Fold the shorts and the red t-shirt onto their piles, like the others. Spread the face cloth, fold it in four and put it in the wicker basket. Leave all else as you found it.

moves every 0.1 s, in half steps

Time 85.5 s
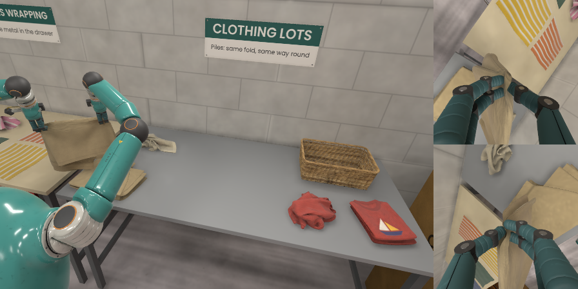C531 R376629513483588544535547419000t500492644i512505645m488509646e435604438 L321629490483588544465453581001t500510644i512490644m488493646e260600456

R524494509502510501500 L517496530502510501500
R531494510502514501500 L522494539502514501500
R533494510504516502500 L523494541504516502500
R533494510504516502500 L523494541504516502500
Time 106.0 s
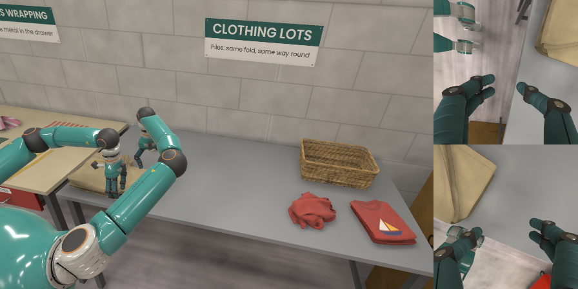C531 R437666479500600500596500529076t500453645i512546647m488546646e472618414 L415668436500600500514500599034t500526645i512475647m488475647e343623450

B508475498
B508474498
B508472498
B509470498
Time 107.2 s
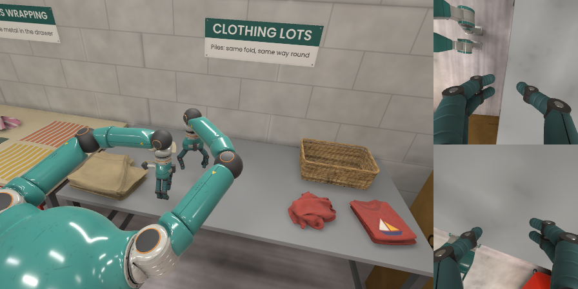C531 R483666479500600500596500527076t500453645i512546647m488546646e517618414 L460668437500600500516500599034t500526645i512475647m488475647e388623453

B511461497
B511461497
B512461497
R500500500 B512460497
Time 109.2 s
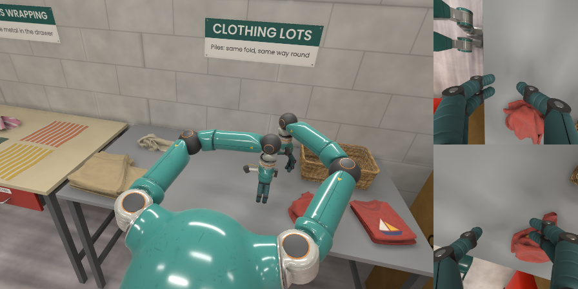C531 R578666477500600500598500522076t500453645i512546647m488546646e608618410 L553668436500600500520500598034t500526645i512475647m488475647e482623455

B509469498
B509471498
B509472497
B508473498
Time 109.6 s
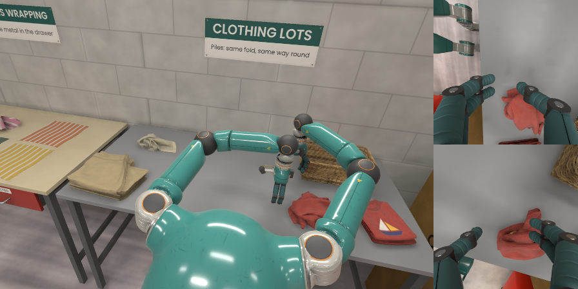C531 R593666476500600500598500521076t500453645i512546647m488546646e622618409 L567668435500600500521500598034t500526645i512475647m488475647e497623455

B507475498
B507477498
B507478498
B506480499
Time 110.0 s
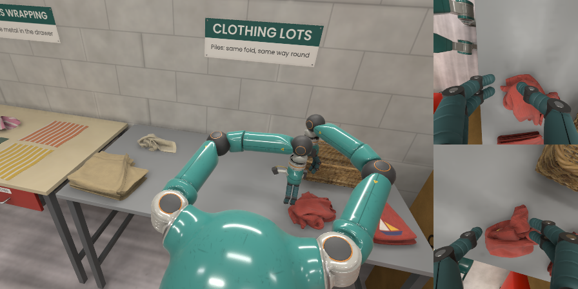C531 R604666476500600500598500521076t500453645i512546647m488546646e634618408 L579668435500600500522500598034t500526645i512475647m488475647e508623455

B505482499
B505483499
B504485499
B504487499
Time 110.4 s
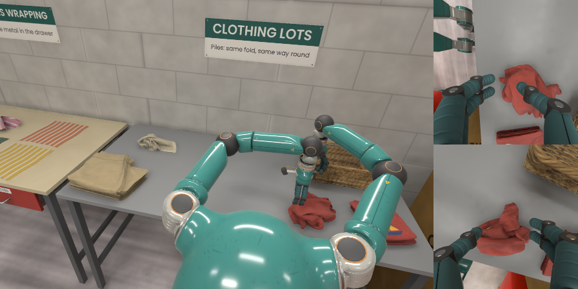C531 R613666475500600500598500521076t500453645i512546647m488546646e642618407 L587668434500600500522500598034t500526645i512475647m488475647e516623455

B503489499
B503491499
B502493499
B501495499
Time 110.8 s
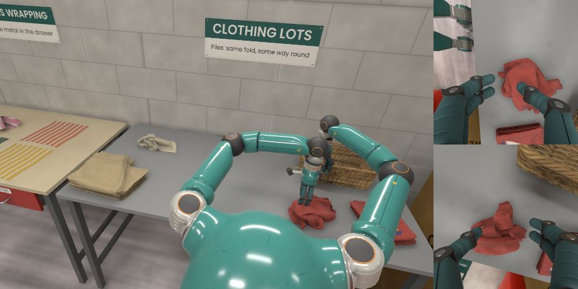C531 R617666475500600500598500520076t500453645i512546647m488546646e646618407 L592668434500600500522500597034t500526645i512475647m488475647e521623455

hold
hold
hold
hold
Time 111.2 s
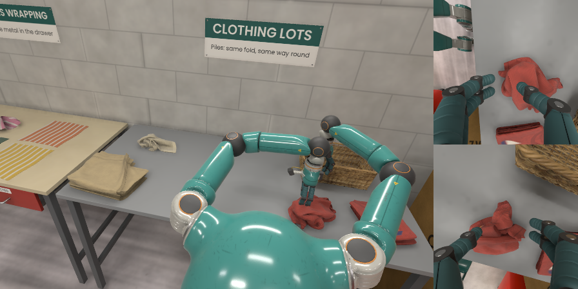C531 R618666475500600500598500520076t500453645i512546647m488546646e647618407 L592668434500600500522500597034t500526645i512475647m488475647e522623455

hold
R503512503t500505500i500495500m500495500 L500510500
R502524510t500512500i500488500m500488500 L497520501500502500500
R502540514t500512500i500488500m500488500 L497532501500504500500
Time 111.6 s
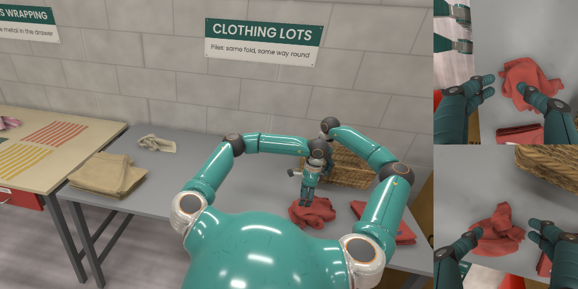C531 R618668476500600500598500520068t500457646i512542647m488542646e647620407 L592670434500600501523499597034t500526645i512475647m488475647e521625455

R503548517t500512500i500488500m500488500 L499540502500504500500
R505552513t500508500 L499544502500506500500
R503552512t500507499i500494499m500495499 L497546501
R502552510t500503500i500497500m500497500 L498548499500504500500
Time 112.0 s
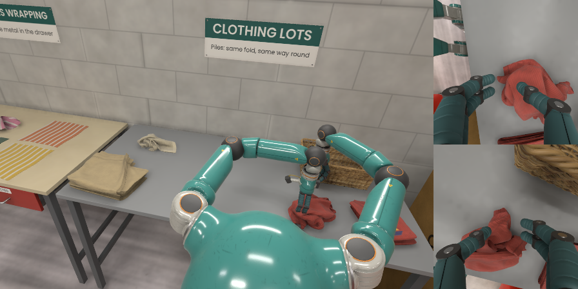C531 R619679479500600500598500520045t500469645i512531647m488531646e646625410 L592680434500600501526499596034t500526645i512475647m488475647e521630457

R501550507t500504500i500496500m500496500 L500548500499504502500
R503550503t500501500i500499500m500500501 L499550502499504502500
R502550501t500511497i500491498m500492499 L500550500498504499500
R500544500t500501500i500498500m500498500 L500546500
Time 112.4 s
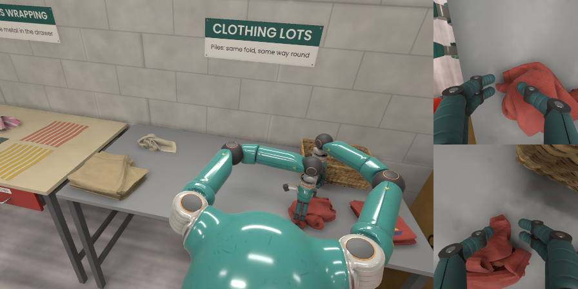C531 R620690480500600500598500520038t500473645i512527646m488529646e646631411 L592691434500600500529500596034t500526645i512475647m488475647e521636457

R498536499t500505499i500496499m500495499 L500538500
R500526500t500496502i500502501m500501501 L498528499
R500518500t500497501 L498522499
R500510500 L500512500
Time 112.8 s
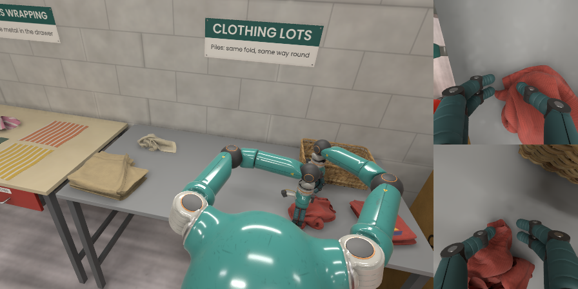C531 R619697480500600500598500520034t500474645i512525646m488526647e647634411 L591698434500600499530501596034t500526645i512475647m488475647e520640458

hold
hold
hold
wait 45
L496500498
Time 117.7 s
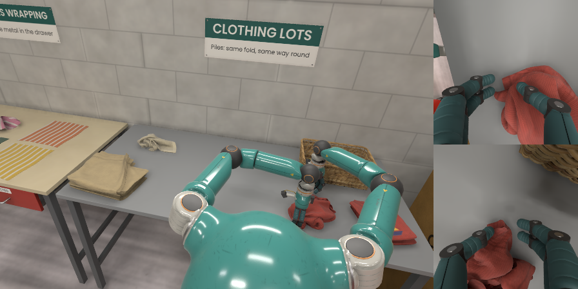C531 R619697480500600500598500520036t500473645i512526646m488527647e647634411 L591698434500600499530501596034t500526645i512475647m488475647e520640458

L492500498
R498502499 L487502499
R498504499 L485502500
R498506499 L485504500
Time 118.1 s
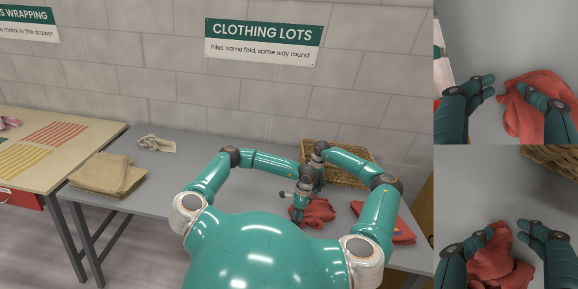C531 R619698480500600500598500520036t500473645i512526646m488527647e647634411 L589698434500600500530500596034t500526645i512475647m488475647e518640459

R498508499 L489506499
R498508499 L494510499
R498508499 L496512500
R498506499 L500510500
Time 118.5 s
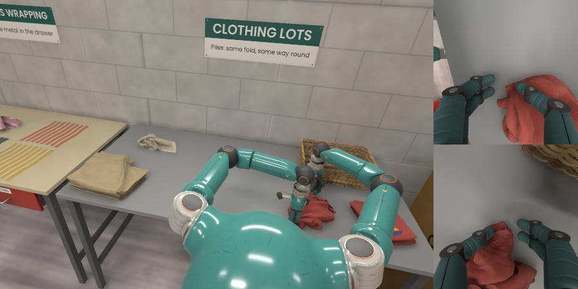C531 R619699480500600500598500520036t500473645i512526646m488527647e647635411 L587700434500600500530500596034t500526645i512475647m488475647e517642459

R500504500 L504504500
R500504500 L510500498
L512500497
L515500496
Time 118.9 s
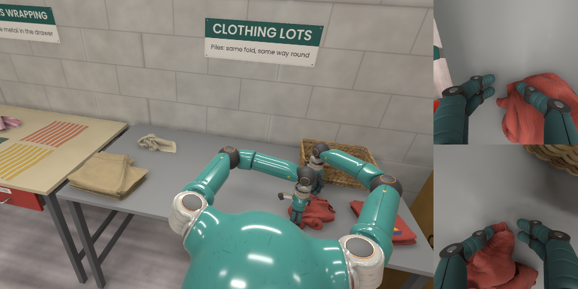C531 R619700480500600500598500520036t500473645i512526646m488527647e647635411 L589700433500600499529501596034t500526645i512475647m488475647e518642459

L517500497
L514500498
L510502498
L505500498
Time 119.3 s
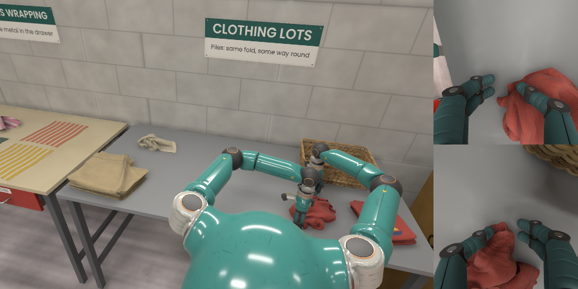C531 R619700480500600500598500520036t500473645i512526646m488527647e647635411 L592701433500600499530501596034t500526645i512475647m488475647e521642457

L503500499t500501500
hold
hold
hold
L500496500
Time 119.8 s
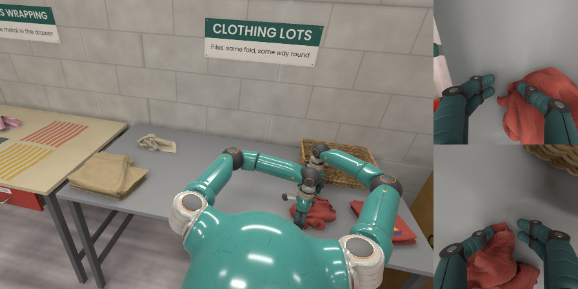C531 R619700480500600500598500520036t500473645i512526646m488527647e647635411 L592700433500600499529501596035t500527645i512475647m488475647e522642457

L500494500
L503494499
L504494495
L509496495
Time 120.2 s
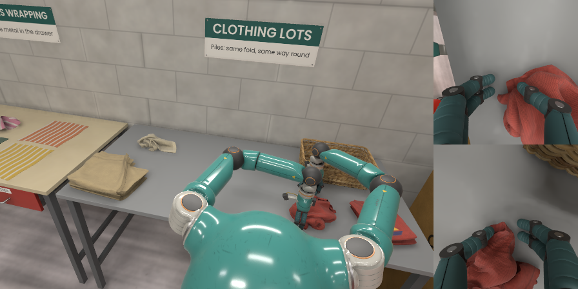C531 R619700480500600500598500520036t500473645i512526646m488527647e647635411 L593699432500600499529501596035t500527645i512475647m488475647e522641457

R501502498 L511500496t500499500
L508502497
R500500500 L504504500
L500506500
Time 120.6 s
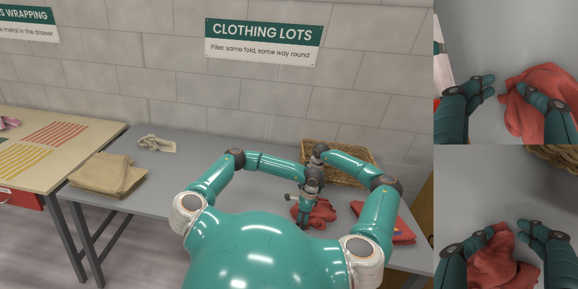C531 R619700480500600500598500520036t500473645i512526646m488527647e647635411 L594700432500600499530501596034t500526645i512475647m488475647e524641456

L499506502
L499504502
L500502500
Lt500501500
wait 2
R500502500 L500502500
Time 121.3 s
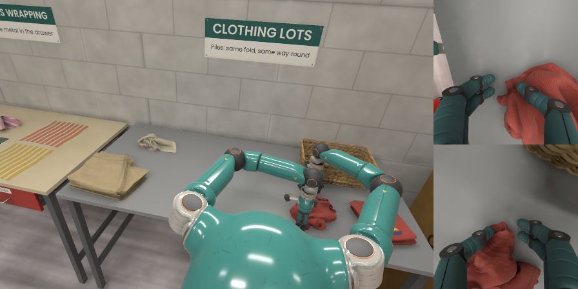C531 R619700480500600500598500520036t500473645i512526646m488527647e647635411 L594700432500600499529501596034t500526645i512475647m488475647e524642456

R500504500
R500506500 L500504500
R500506500
R500506500
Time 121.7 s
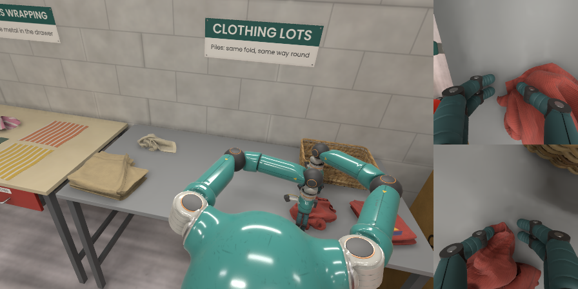C531 R619701480500600500598500520036t500473645i512526646m488527647e647636411 L594701432500600500529500596034t500526645i512475647m488475647e524642456

L500504500
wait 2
R502506501t500498501 Lt500501501
L500504500
L500504500500500500500
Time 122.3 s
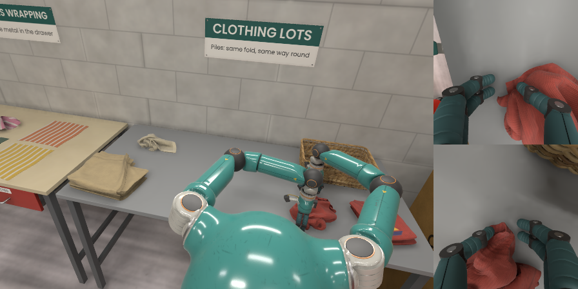C531 R619701480500600500598500520036t500473645i512526646m488527647e647636411 L594701432500600500529500596034t500526645i512475647m488475647e524642456

hold
hold
Rt500504500i500495500m500494500 L499504502t500495500i500505500m500506500
Rt500505500 L498504504
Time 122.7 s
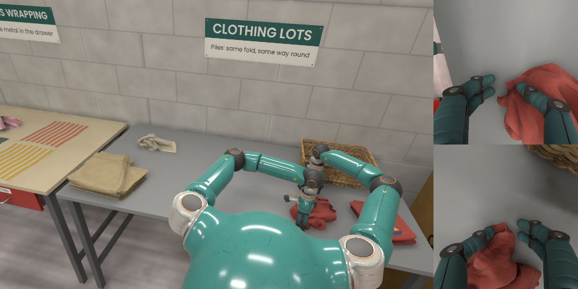C531 R619701480500600500598500520033t500474645i512524647m488525647e647636411 L594701432500600500529500596031t500525646i512477647m488477647e523642456

Rm500494500 L497504503t500495500i500505500
R502504501t500505500i500495500m500494500 L495504502t500495500i500505500m500506500
Rt500504500i500495500m500494500 L495504502t500495500i500505500m500506500
Rt500504500m500494499 L495504502t500495500i500505500m500506500
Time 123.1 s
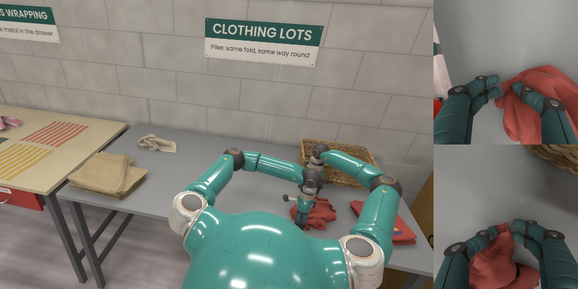C531 R619701480500600500598500520022t500479645i512519647m488518647e647636411 L593701432500600500529500596019t500519645i512482647m488484647e523642457

Rt500504500i500495500m500494499 L495504502t500495500i500505500m500506500
R501506498t500504500i500495500m500494499 L495504502t500495500i500505500m500506500
Rt500504500i500495500m500495500 L495504502t500496500i500505500m500506500
Rt500504500i500495500m500496500 L495504502t500496500i500505500m500506500
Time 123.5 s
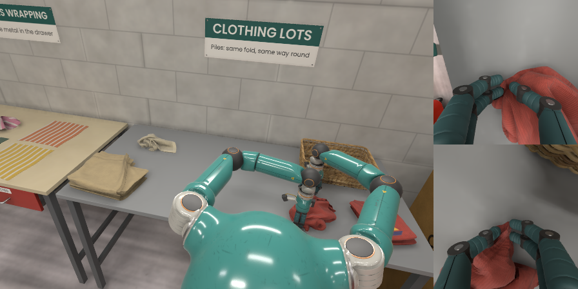C531 R618701479500600500598500520011t500484645i512513647m488512646e647636411 L592701433500600500529500596008t500514645i512488647m488490647e522642457

R502504501t500503501i500495500m500496501 L495506502t500496501i500505500m500506500
Rt500503501i500495500m500496500 L495504502t500496501i500505500m500506500
R502506501t500503501i500495500m500495500 L495504502t500496500i500506499m500506499
Rt500504500i500495500m500494500 L495506502t500495500i500506500m500506499
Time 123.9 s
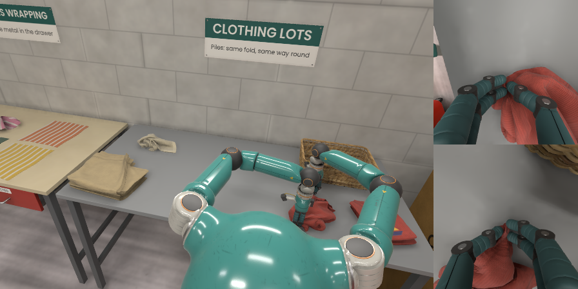C531 R618701480500600500598500520003t500488645i512508647m488507647e647636411 L592701433501600500530500596000t500510646i512494647m488495647e521642458

Rt500505500i500495500m500495500 L495506502t500494500i500505500
Ri500495500m500494500 L495506502t500497500i500505500
R503506499t500499500i500494499m500494499 L495506502t500494497i500504498m500507497
Rt500505498i500495498m500494497 Lt500485492i500512494m500516493
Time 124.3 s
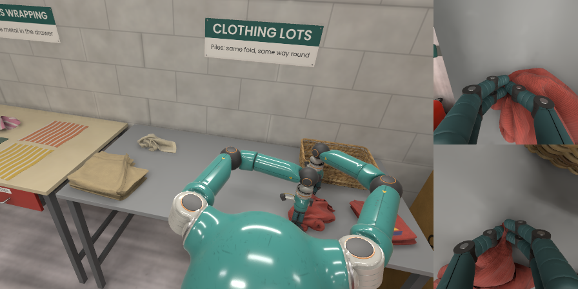C531 R619701480500600500598500520000t500488646i512505647m488505648e647636411 L591701433501600500529500596000t500507646i512498646m488496648e520642458

R502506501t500516493i500488494m500486493 Lt500476486i500518490m500523488
Rt500525487i500482490m500480489 Lt500475485i500518490m500524487
Rt500527485i500480489m500478488 Lt500480487m500518489
hold
hold
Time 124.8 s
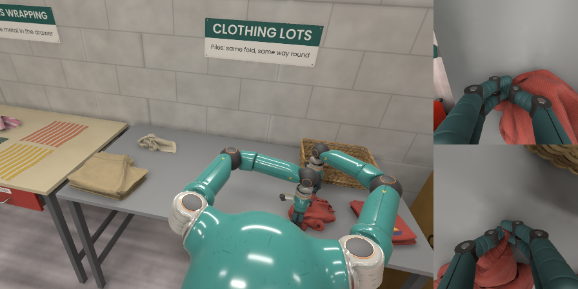C531 R619701480500600500598500520000t500492645i512499645m488505647e647636411 L591702433500600500529500596000t500500643i512503644m488502645e520642458

Ri500485491
Lm500517490
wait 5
R500504500500498500500
hold
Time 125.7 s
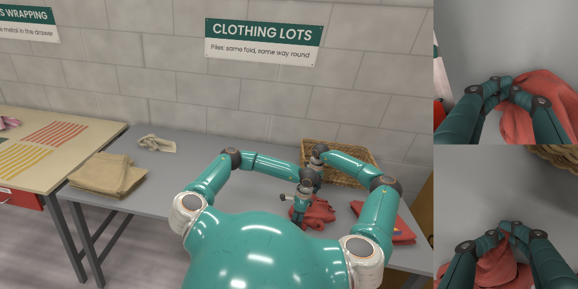C531 R619701480500600500598500521000t500492644i512497644m488505647e647636411 L591702433500600500529500596000t500500643i512503644m488503645e520642458

hold
hold
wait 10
R501494498500504500500 L497488501500502500500
R501482498500508500500 L494474504500506500500
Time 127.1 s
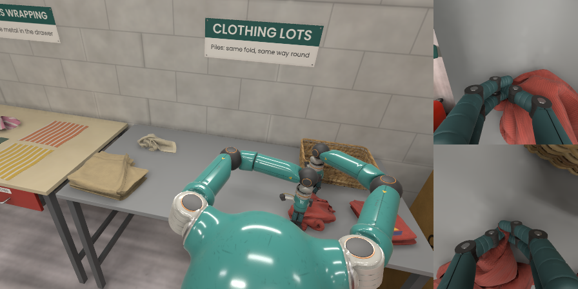C531 R619700480500600500598500520000t500492644i512497643m488505647e647636411 L590701434500600500530500595000t500500643i512503644m488503645e520642458

R498464499500512500500 L491460505500512500500
R498454499500516500500 L488452508500514500500
R499450497500520500500 L484450510502516501500
R499452497500522500500 L482452511504520502500
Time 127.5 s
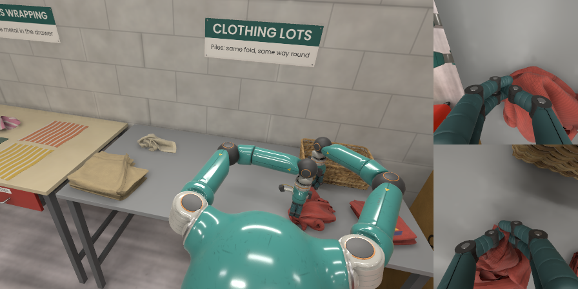C531 R619691479500600500600500508000t500492644i512497643m488505647e647631410 L588691435500600501540500592000t500500643i512503644m488503645e517636459

R497454497503524499500 L482452511504522502500
R495454496504526500500 L478452514504524502500
R495456496504526500500 L477454516502524501500t500505502i500494502m500494501
R495456496504526500500 L476456518502524501500
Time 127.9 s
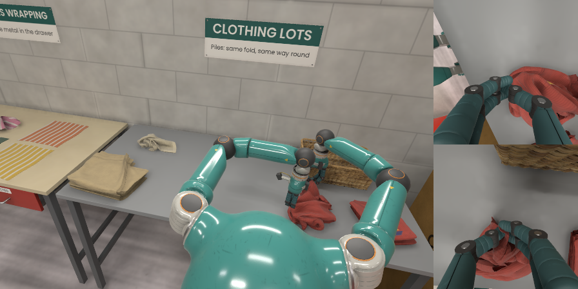C531 R618681478500600503599500489000t500492644i512497643m488505647e648626408 L583680438500600503555498583000t500501643i512502644m488502646e513631460

R494456495504526500500 L475456521504524500500t500502501i500496501m500497500
R494456495504526502500 L472456522504524500500t500494497i500503498m500505497
R492458494502526501500 L472458522504524500500t500497498i500502499m500503498
R492458494503526499500e496486498 L470460526504522502500t500503501i500498501m500499500e466468502
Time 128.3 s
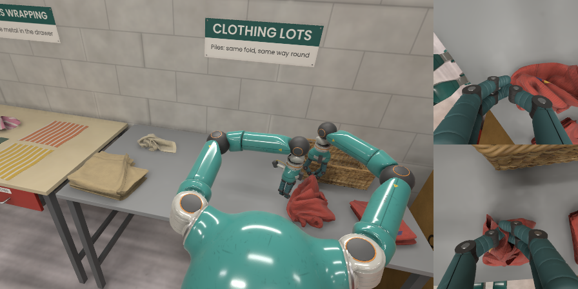C531 R616672477501600506595501469000t500492644i512497643m488505647e648621407 L577671443501600506570495571000t500500642i512500645m488499646e506626461

R492464494503524499500e497474492 L471466524504520502500t500505502i500496502m500498501e463458499
R494470493503520499500 L476472520504516502500t500504501e470470499
R495476496502514501500 L482478516502512501500m500498501e478486501
R496488498502510501500 L487488514500510500500t500504501
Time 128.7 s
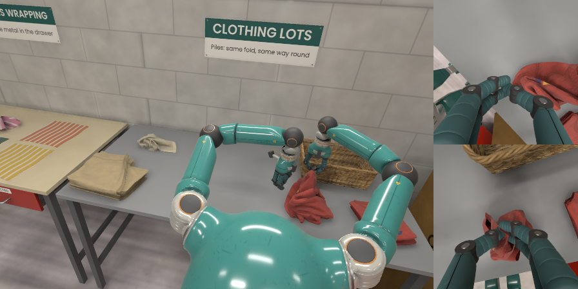C531 R615665476502600508590502455000t500492644i512497643m488505647e647617406 L572664448501600508578494562000t500502642i512499645m488498646e500620461

Lt500504501i500496501
Lt500504501m500497500
R501500498 Lt500504501
L500500500i500495502m500497501
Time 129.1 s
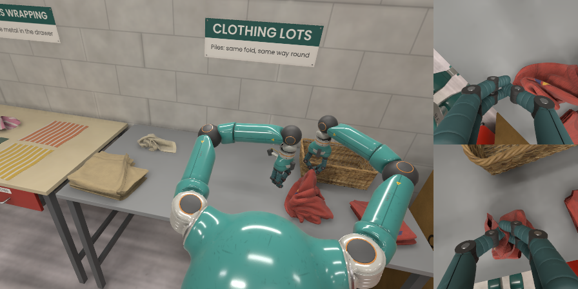C531 R615664476502600508589502454000t500492644i512497643m488505647e648617405 L571663449502600508580494560000t500502642i512499645m488498645e499619462

R500500500 Lt500505501m500497501
hold
Li500494502m500497501
hold
Lt500505501m500496501
Lm500496502
hold
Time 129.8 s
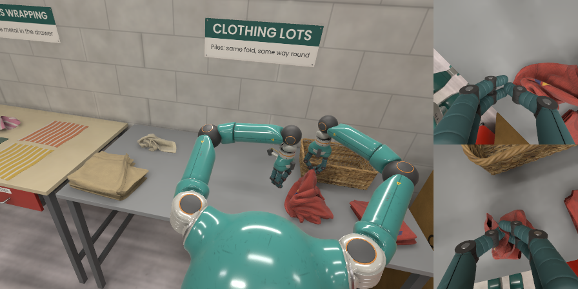C531 R615664476502600508589502454000t500492644i512497643m488505647e648617405 L571663449502600508580494560000t500506642i512495646m488495646e499619462

Lt500496499i500503499m500503499
R500498500 L497500501t500490496i500508496m500508496
R496488500500498500500 L489498506501496494500t500500501i500498499m500499499
R491474500503492499500 L479494512501492489500t500522504i500481502m500478502
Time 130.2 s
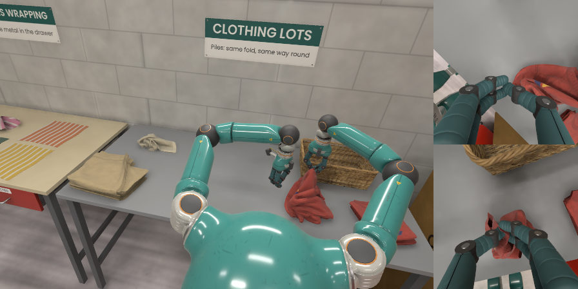C531 R614662476502600509589502455000t500492644i512497643m488505647e647616405 L569663450505600509578491562000t500505642i512495645m488495646e497620462

R486460502503488497500 L466488522499486482500t500536504i500467502m500472502
R484450501503484497500 L457484527497482477500t500531502i500472502m500469501
R481444502503482497500 L454484529498482475500t500520500i500479500m500479500
R482446501504484495500 L457486531498482475500m500488499
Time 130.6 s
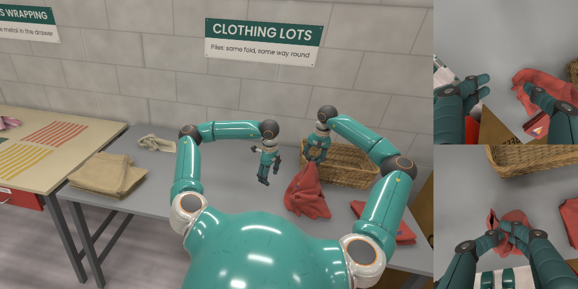C531 R611651476503599512594501466000t500493644i512497643m488505647e645612406 L561660456520597509567479571057t500539645i512465648m488464648e480621463

R480448500504482495500 L463486529496480474500t500503500i500495499
R481452502503482497500 L465486528496480474500
R481454502503484497500 L471486529498482475500t500499500
R482454501503484497500 L476486529496482476500m500501500
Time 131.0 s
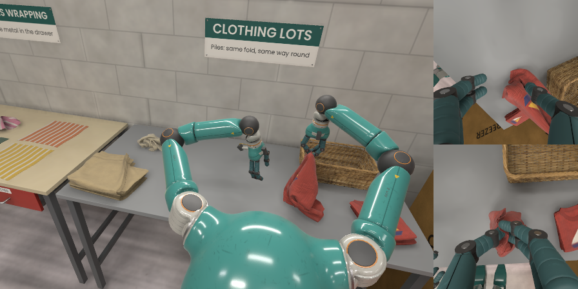C531 R606641476504599516598499479000t500493644i512497643m488505647e641607406 L554657462538592511551469580061t500540645i512461647m488461647e463625461

R482454501506484496500 L480486528487486476500i500501500
R482458501507486494500 L484486530480490477500
R481460502507488494500 L485486533479492479500
R479460502506488496500 L484486530478494481500
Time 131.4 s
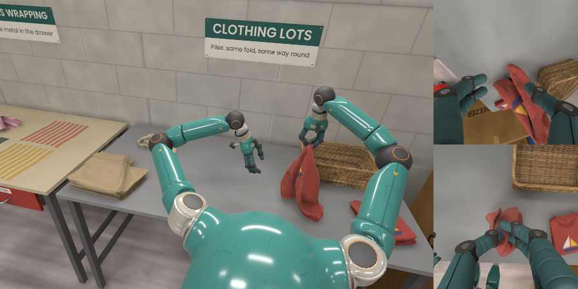C531 R602631477506597521599496489000t500493644i512497643m488505647e637603406 L551653468552586502540474588060t500539645i512462647m488462647e452628458

R480460500506486496500 L486488531477494478500
R483460499507486494500 L489488530477492478500
R482462501505488494500 L489488530477492478500
R480464500504488495500 L489488528477492478500e478512490
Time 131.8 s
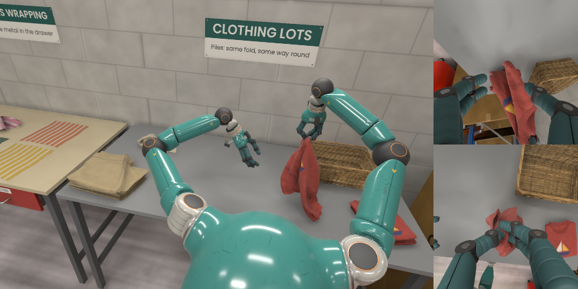C531 R598623477507596526600493499000t500493644i512497643m488505647e633599406 L549650475565575490531485594060t500539645i512462647m488462647e446633455

R480466500506488496500 L490488531477492478500
R482468501507488494500 L493488530479492479500
R485474500506488496500 L496490527481494483500
R485478500503490497500 L499490522483494484500
